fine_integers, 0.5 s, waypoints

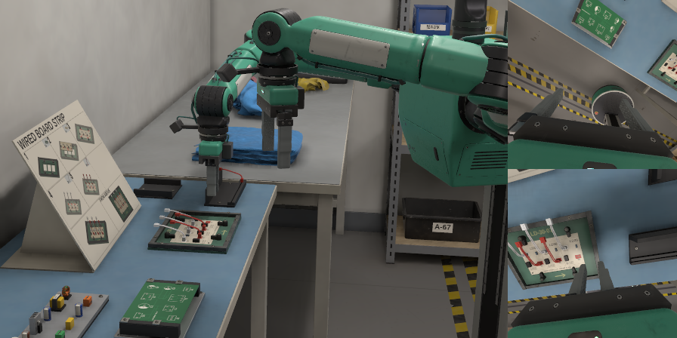R 613 -114 75, 1 1 -100, -32 -95 -1, 22. L 582 387 290, 0 0 -100, 0 -100 0, 110. Base. Camera 907 1763 653, -20 -94 -27, -98 20 1
61329,-11441,7503,-30886,5095,-103,2200,58212,38699,29044,31405,4,-36,11000,0,0,0

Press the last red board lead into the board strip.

53425,-28413,7521,-30933,5245,16,2200,58183,38707,29051,31413,9,-16,11000,5,9,0
